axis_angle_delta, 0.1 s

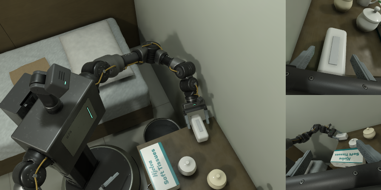R 423 -146 1115, 28 94 -20, 90 -33 -30, 110. L 558 339 859, 48 -61 -63, -78 -62 0, 90. Camera 705 -366 2243, -29 46 -84, 91 41 -9

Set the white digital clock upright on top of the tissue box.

right position: 0.0 0.0 0.0
left position: 0.4 -0.6 -1.6; rotation: 0.64 -0.02 0.76 0.2
